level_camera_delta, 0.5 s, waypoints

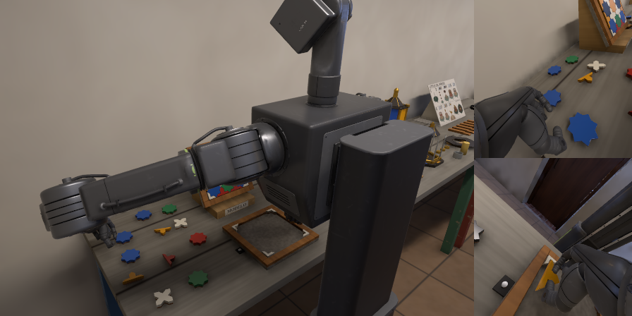R 191 650 903, 0 100 0, 59 0 -81, 6, tips 14 25 91, 15 50 92, 5 38 53, -8 34 48, -18 34 44. L -372 639 784, 39 92 -5, 21 -14 -97, 17, tips 14 -19 91, 14 -60 92, 5 -36 62, -8 -34 55, -18 -33 50. Base. Camera 695, 0 41 91, 100 0 0

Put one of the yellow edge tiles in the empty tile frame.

R501501501500500500494t500507498i501494497m500500501r500500501l500500500 L533503458517569522499t500500500i500500500m500500501l500500500 B500500500
